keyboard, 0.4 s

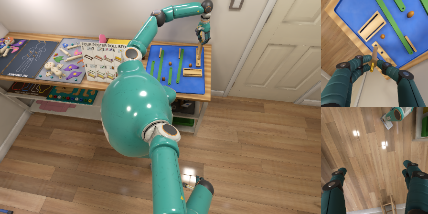R 133 960 49, 0 100 1, 32 -1 95, 126, tips 0 -75 146, 12 74 147, -12 74 147. L 254 784 995, 4 100 -5, -63 6 78, 9, tips 0 13 144, 12 -14 146, -12 -14 145. Base. Camera 1024, -5 86 51, 100 5 0

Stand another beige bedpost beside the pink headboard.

L> x9 B -31 18 0.0
